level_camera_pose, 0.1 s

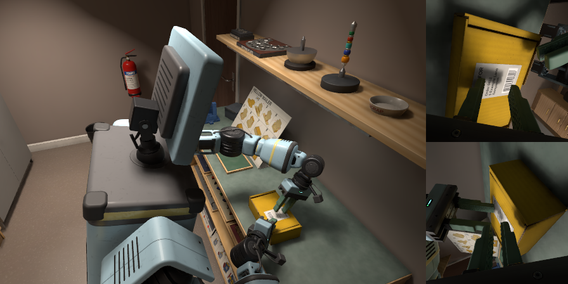R 186 756 612, 54 34 77, -19 94 -28, 12. L 232 764 686, -48 87 -14, -83 -50 -26, 34. Base. Camera 848, -2 55 83, 100 3 0
R547689403554534577481594472012 L558691421452587486417450474034 B500500500

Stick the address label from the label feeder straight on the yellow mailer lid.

R552686397540539583484592465012 L557692421459591488413458473034
